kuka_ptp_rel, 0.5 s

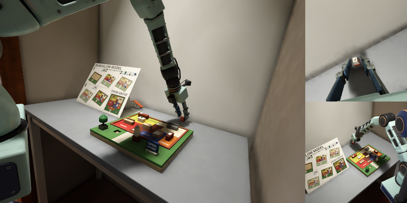R joints 0 49 10 88 -51 12 -130, 743 70 40, 57 1 -82, 2 -100 0, 38. Torso joints 338. Base. Camera 109 -352 283, 66 71 -24, 74 -66 10

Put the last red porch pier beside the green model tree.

PTP_REL {A1 0.61, A2 0.26, A3 0.78, A4 -0.27, A5 -0.04, A6 0.19, A7 -0.82}
GRIP(0.1)
